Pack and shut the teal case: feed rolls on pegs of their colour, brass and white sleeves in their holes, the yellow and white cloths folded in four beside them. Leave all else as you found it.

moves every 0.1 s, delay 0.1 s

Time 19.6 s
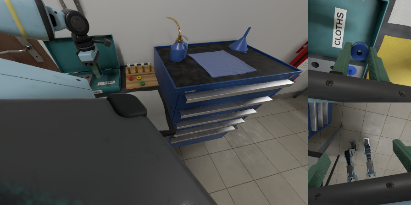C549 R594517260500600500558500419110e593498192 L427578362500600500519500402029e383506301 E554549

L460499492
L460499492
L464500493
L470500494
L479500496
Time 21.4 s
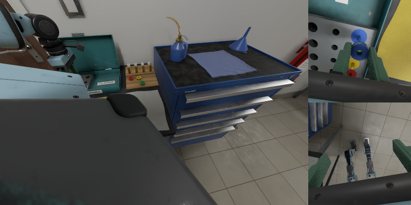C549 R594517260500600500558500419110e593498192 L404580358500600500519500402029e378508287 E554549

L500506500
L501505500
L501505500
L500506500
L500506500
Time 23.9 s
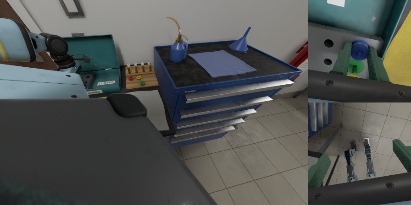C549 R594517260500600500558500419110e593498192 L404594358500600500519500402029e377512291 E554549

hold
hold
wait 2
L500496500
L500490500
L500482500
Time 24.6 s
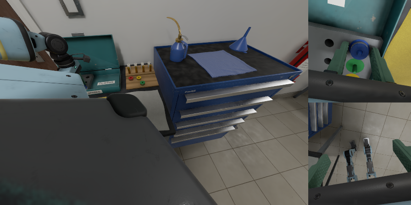C549 R594517260500600500558500419110e593498192 L404593358500600500519500402039e377512291 E554549

L502475500
L510470501500500501500
L519471503e504493503
L528480505500500500500
L535490507
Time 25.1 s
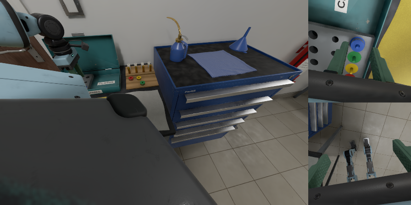C549 R594517260500600500558500419110e593497192 L410579359499600500520500402039e379507289 E554549

L538497508
L539499507
L539500507
L539500507
L538500507
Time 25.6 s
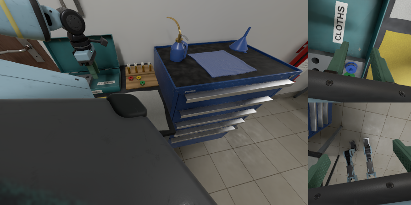C549 R594517260500600500558500419110e593497192 L431577363500600500520500402039e383506302 E554549

L538499507
L538499507
L538500508
L539500508
L538500507
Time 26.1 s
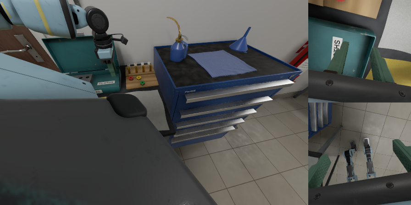C549 R594517260500600500558500419110e593497192 L451577367500600500520500402039e391508318 E554549

L538500507
L538499507e520525533
L539500508
L538501508
L530506506
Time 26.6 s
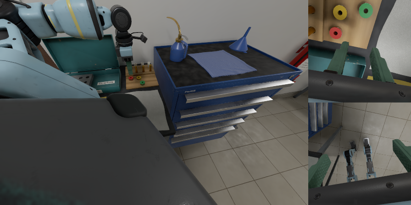C549 R594517260500600500558500419110e593497192 L474576371500600500520500402039e404525339 E554549

L521510504
L516511504501501500500e518558518
L514515503e519561513
L511526502e510532505
L507534501
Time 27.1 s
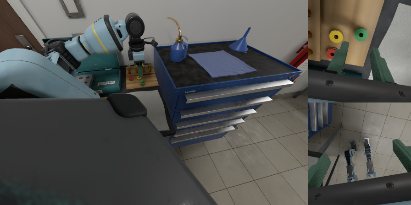C549 R594518260500600500558500419110e593497192 L483584373500600500519500402039e412547347 E554549

L502533500
L501527499
L500518500
L500510500
L500504500
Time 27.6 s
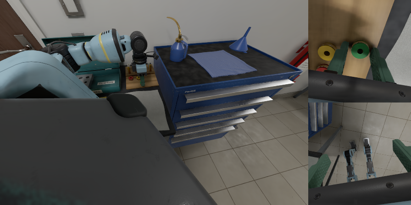C549 R594517260500600500558500419110e593497192 L484598373500600500519501402039e412548346 E554549

L500501500
hold
hold
L500500500500499500496
hold
hold
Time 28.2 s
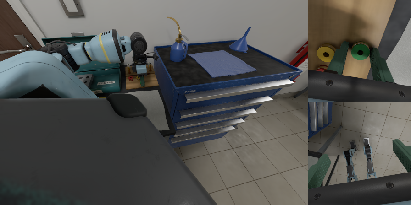C549 R594517260500600500558500419110e593497192 L484598373500600500520501402039e412548346 E554549

hold
hold
L500500500500501500496
hold
L500500500500500500496
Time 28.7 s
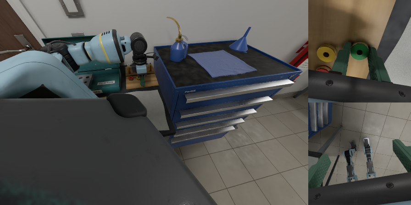C549 R594517260500600500558500419110e593497192 L484598373500600500519501402031e412548346 E554549

hold
L500500500500500500496
hold
L500500500500500500496
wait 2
L500496500
L500490500
L500480500
L499472500
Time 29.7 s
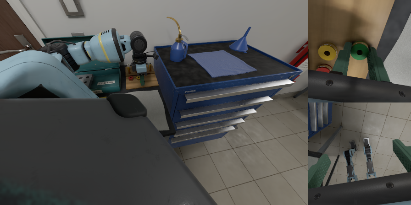C549 R594517260500600500558500419110e593497192 L484595373500600500519500402029e412548346 E554549

L495466499
L490466498499500500500
L484474496e482442487
L480484495e479434480
L477489496e480450477
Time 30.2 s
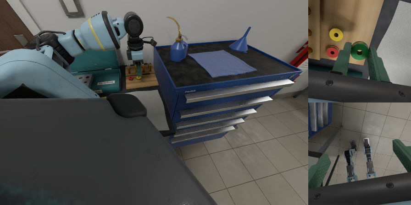C549 R594517260500600500558500419110e593497192 L480581372500600500519500402029e409537344 E554549

L472494495e480464475
L465498493
L460499492500499500500
L459500492
L460500492
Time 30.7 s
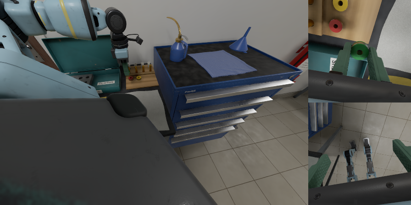C549 R594517260500600500558500419110e593497192 L463578369500600500520500402029e397515329 E554549

L460501492
L459501492
L460500492
L460500492
L460500493
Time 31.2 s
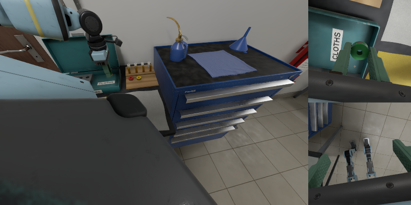C549 R594517260500600500558500419110e593497192 L439578364500600500520500402029e386506308 E554549

L459500493
L459500492
L460500492
L460500493
L460500493
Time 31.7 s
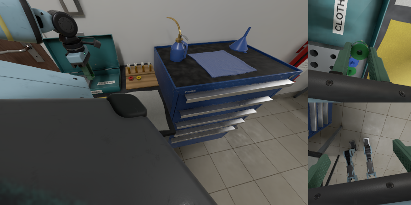C549 R594517260500600500558500419110e593497192 L417578360500600500520500402029e380506293 E554549

L460500493
L463500493500500500500
L467500494e493510483
L476500495e491516488
L485500497e491518492
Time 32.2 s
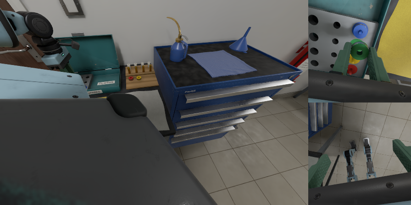C549 R594517260500600500558500419110e593497192 L399578357501600500520500402029e377508284 E554549

L492500499e495512496
hold
hold
L500499500
hold
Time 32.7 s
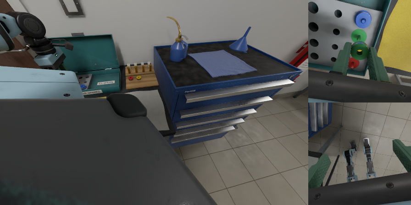C549 R594517260500600500558500419110e593497192 L395578356500600500520500402029e375513281 E554549

L500501500
L500502500
L500504500
L500505500
L500506500
L500506501
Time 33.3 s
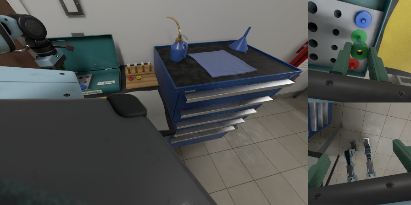C549 R594517260500600500558500419110e593497192 L395580356500600500520500402029e375514282 E554549

L500505501
L500505500
L500506500
L500506500
L500505500
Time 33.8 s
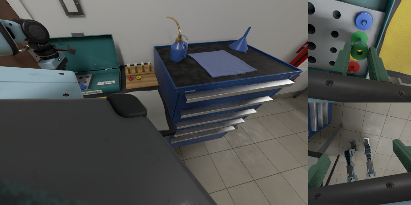C549 R594517260500600500558500419110e593497192 L395583356500600500520500402029e375515282 E554549

L500505500
L500506500
L500506500
L500505500
L500505500
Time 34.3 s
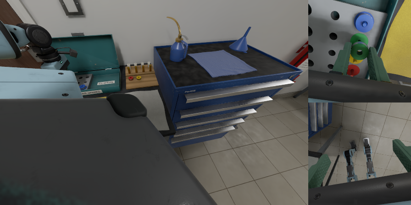C549 R594517260500600500558500419110e593497192 L394586356500600500520500402029e374516283 E554549

L500506500
L500506500
L500505500
L500505500
L500505500
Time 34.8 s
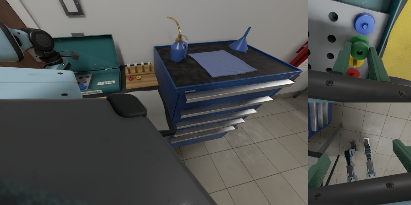C549 R594517260500600500558500419110e593497192 L394590356500600500520500402029e374517283 E554549

L500506500
L500506500
L500505500
L500504500
L500503500
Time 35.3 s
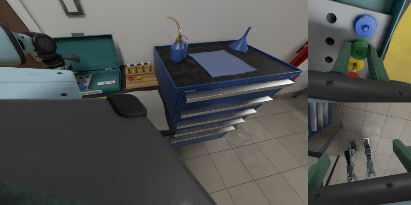C549 R594517260500600500558500419110e593497192 L394593356500600500520500402029e374518284 E554549

L500502500
hold
hold
L500500500500500500510
hold
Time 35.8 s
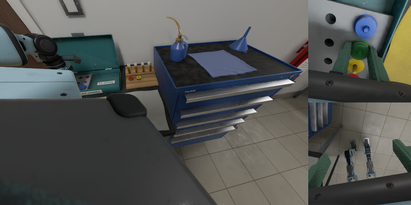C549 R594517260500600500558500419110e593497192 L394593356500600500520500402029e374518284 E554549

hold
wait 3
L500496500
L500491500
L500482500
L502474501
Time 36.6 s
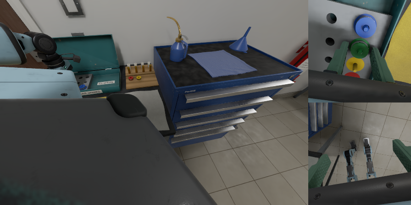C549 R594517260500600500558500419110e593497192 L394591356500600500520500402039e374516283 E554549

L509471503e502493500
L518472506500501500500
L527480509
L533490511
L536496512
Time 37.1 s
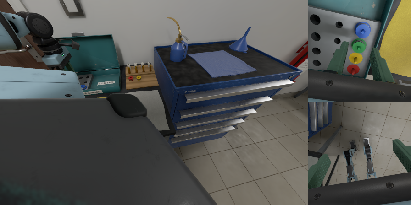C549 R594517260500600500558500419110e593497192 L403578359500600500519500402039e377512289 E554549

L536499513
L536500513
L536500512
L536499512
L537499513e510506530
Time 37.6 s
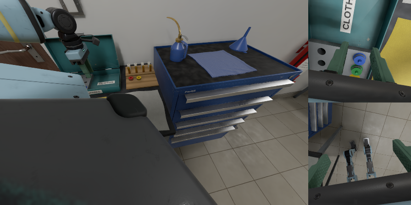C549 R594517260500600500558500419110e593497192 L421577365500600500519500402039e380511300 E554549

L536500513
L536500513
L536500513
L537499513
L536499513
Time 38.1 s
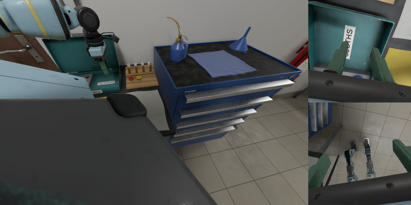C549 R594517260500600500558500419110e593497192 L443577373500600500519500402039e389516321 E554549

L536500512
L536500513
L537500513
L537500513
L536502513
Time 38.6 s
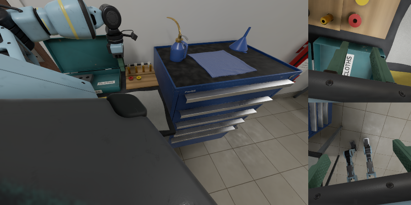C549 R594517260500600500558500419110e593497192 L461576379500600500519500402039e398524334 E554549

L532510512
L528520510
L519529507
L509534503
L502533501
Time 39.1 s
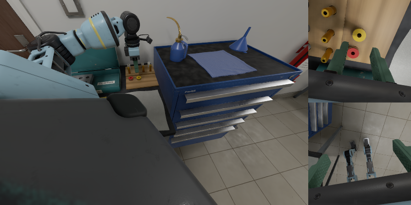C549 R594517260500600500558500419110e593497192 L477586385500600499519500402039e411543346 E554549

L500529500
L500521500
L500513500
L500506500
hold
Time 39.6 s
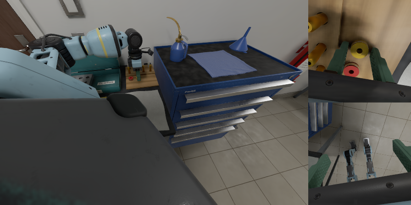C549 R594517260500600500558500419110e593497192 L477598385500600500519500402039e410543346 E554549

hold
L500500500500500500496
hold
L500499500500500500496
L500499500500500500496
hold
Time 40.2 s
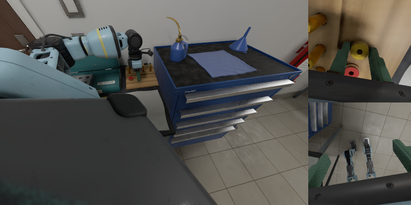C549 R594517260500600500558500419110e593497192 L477598385500600500519500402031e410543346 E554549

L500500500500500500496
hold
L500500500500500500496
hold
L500500500500500500496
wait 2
L500496500
L500491500
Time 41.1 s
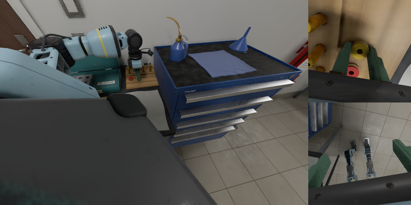C549 R594517260500600500558500419110e593497192 L477597385500600500519500402029e410543346 E554549

L500481500
L499473499
L496467498
L490466496
L479472493e483476488
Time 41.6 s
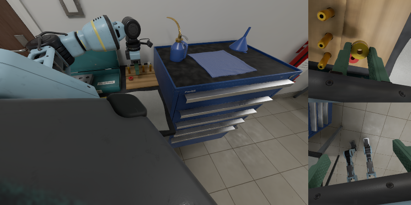C549 R594517260500600500558500419110e593497192 L476585385500600500519500402029e410542346 E554549

L470480490e474462478
L465490488e472456471
L463497487e473462468
L462500487
L462500487
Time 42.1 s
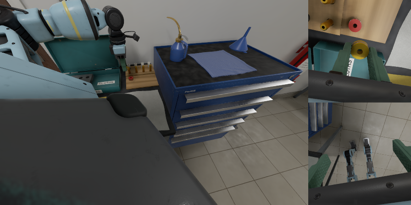C549 R594517260500600500558500419110e593497192 L457578378500600500519500402029e395520330 E554549

L462500487
L462500487
L462501488
L462501488
L462500488
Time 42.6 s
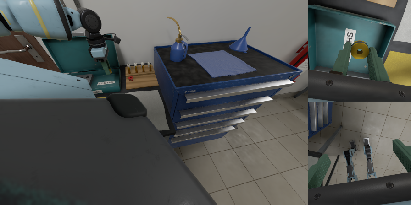C549 R594517260500600500558500419110e593497192 L436578371500600500519500402029e386512313 E554549

L462500487500499500500
L462500487
L462500487
L463500488
L462500488
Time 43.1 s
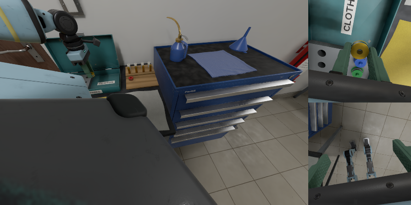C549 R594517260500600500558500419110e593497192 L417578365501600500520500402029e381510300 E554549

L462500488
L462500487
L462500487
L463500488e492511477
L467500489e486532481
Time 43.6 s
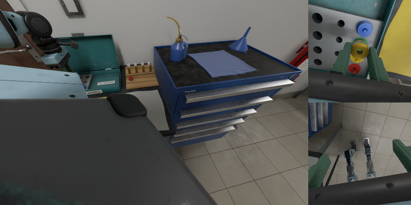C549 R594517260500600500558500419110e593497192 L397578358501600500520500402029e377510285 E554549

L471500491e483550486
L478501493e487547491
L487501496500500501500e493532495
L495500498e498513500
Le500503501
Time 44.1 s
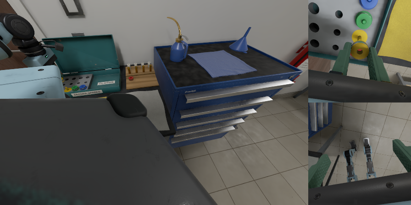C549 R594517260500600500558500419110e593497192 L385579354500600500520500402029e370531278 E554549

hold
hold
hold
L500501500
L500503500
L500504500
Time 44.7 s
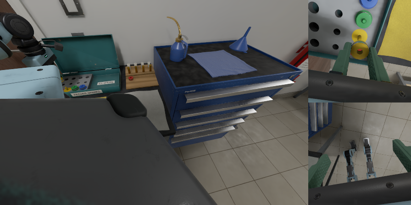C549 R594517260500600500558500419110e593497192 L385579354500600500520500402029e370531278 E554549

L500505500
L500505500
L500505500
L500506500
L500506500
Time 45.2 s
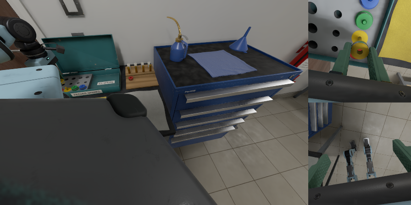C549 R594517260500600500558500419110e593497192 L385582354500600500520500402029e370532278 E554549

L500505500e499506500
L500505500
L499506500
L500506500
L500505500
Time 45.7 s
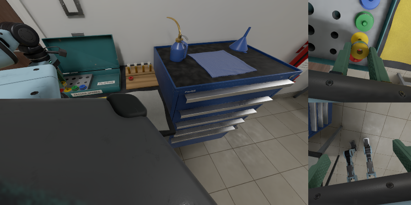C549 R594517260500600500558500419110e593497192 L385585354500600500519500402029e370534278 E554549

L500505500
L500506500
L500506500
L500505500
L500505500
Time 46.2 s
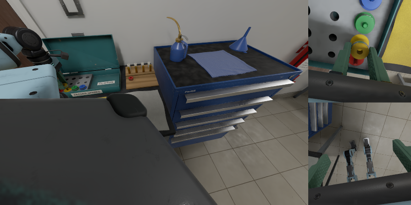C549 R594517260500600500558500419110e593497192 L385588354500600500520500402029e370535278 E554549

L500506500
L500506500
L500506500
L500505500
L500505500
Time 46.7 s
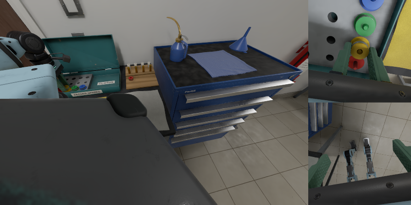C549 R594517260500600500558500419110e593497192 L385591354500600500520500402029e370536278 E554549

L500504500
L500503500
hold
hold
L500500500500500500510
